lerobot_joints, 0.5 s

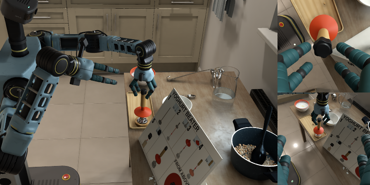R joints 68 85 -10 114 -53 87 -102, 370 -268 1215, 52 64 -57, 81 -57 11, 112, tips 19 -66 131, 19 66 131, -19 66 131, -19 -66 131. L joints 93 -3 -73 47 -99 104 24, 557 -12 947, -1 0 -100, 90 -43 -1, 38, tips 19 27 131, 19 -27 131, -19 -27 131, -19 26 131. Torso joints 589. Base. Camera 403 -1181 1778, 9 81 -58, 100 -9 3
{"right_j1.pos": 68.3, "right_j2.pos": 84.7, "right_j3.pos": -10.0, "right_j4.pos": 114.1, "right_j5.pos": -53.2, "right_j6.pos": 87.1, "right_j7.pos": -102.3, "right_grip.pos": 100, "right_thumb_x.pos": 18.6, "right_thumb_y.pos": -65.8, "right_thumb_z.pos": 131.2, "right_index_x.pos": 18.6, "right_index_y.pos": 65.7, "right_index_z.pos": 131.2, "right_middle_x.pos": -18.6, "right_middle_y.pos": 65.7, "right_middle_z.pos": 131.2, "right_ring_x.pos": -18.6, "right_ring_y.pos": -65.7, "right_ring_z.pos": 131.2, "left_j1.pos": 92.9, "left_j2.pos": -2.8, "left_j3.pos": -73.3, "left_j4.pos": 47.2, "left_j5.pos": -99.2, "left_j6.pos": 104.4, "left_j7.pos": 24.1, "left_grip.pos": 34, "left_thumb_x.pos": 18.8, "left_thumb_y.pos": 26.6, "left_thumb_z.pos": 130.8, "left_index_x.pos": 18.6, "left_index_y.pos": -27.1, "left_index_z.pos": 131.3, "left_middle_x.pos": -18.6, "left_middle_y.pos": -26.6, "left_middle_z.pos": 131.0, "left_ring_x.pos": -18.6, "left_ring_y.pos": 26.3, "left_ring_z.pos": 131.0, "t1.pos": 589.2, "forward.pos": 0.0, "left.pos": 0.0, "turn_left.pos": 0.0}

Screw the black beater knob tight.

{"right_j1.pos": 68.4, "right_j2.pos": 84.5, "right_j3.pos": -10.0, "right_j4.pos": 114.1, "right_j5.pos": -53.3, "right_j6.pos": 87.2, "right_j7.pos": -102.2, "right_grip.pos": 100, "right_thumb_x.pos": 18.6, "right_thumb_y.pos": -65.8, "right_thumb_z.pos": 131.2, "right_index_x.pos": 18.6, "right_index_y.pos": 65.7, "right_index_z.pos": 131.2, "right_middle_x.pos": -18.6, "right_middle_y.pos": 65.7, "right_middle_z.pos": 131.2, "right_ring_x.pos": -18.6, "right_ring_y.pos": -65.7, "right_ring_z.pos": 131.2, "left_j1.pos": 94.3, "left_j2.pos": -7.5, "left_j3.pos": -72.6, "left_j4.pos": 34.8, "left_j5.pos": -101.4, "left_j6.pos": 103.1, "left_j7.pos": 92.8, "left_grip.pos": 33, "left_thumb_x.pos": 18.8, "left_thumb_y.pos": 26.5, "left_thumb_z.pos": 130.8, "left_index_x.pos": 18.6, "left_index_y.pos": -26.8, "left_index_z.pos": 131.2, "left_middle_x.pos": -18.6, "left_middle_y.pos": -26.2, "left_middle_z.pos": 131.2, "left_ring_x.pos": -18.6, "left_ring_y.pos": 25.7, "left_ring_z.pos": 131.1, "t1.pos": 589.2, "forward.pos": 0.1, "left.pos": -0.1, "turn_left.pos": 0.0}
